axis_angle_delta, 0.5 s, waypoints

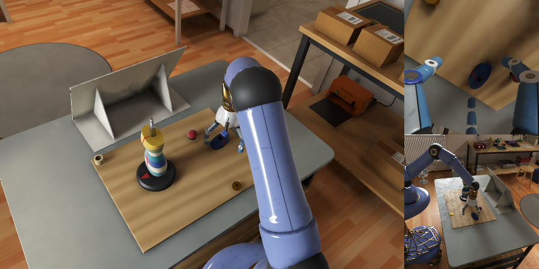R 432 -352 73, -1 2 -100, 99 -12 -1, 119, tips 0 -68 147, 58 34 146, -58 34 146. Base. Camera 115 278 861, 37 -56 -74, -79 -61 6

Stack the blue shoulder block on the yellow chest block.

position: 0.1 -1.7 -1.6; rotation: -0.80 -0.34 0.49 1.3; gripper: 11.9; thumb: 0.0 0.0 0.0; index: 0.0 0.0 0.0; middle: 0.0 0.0 0.0
base: 0.0 0.0 0.0
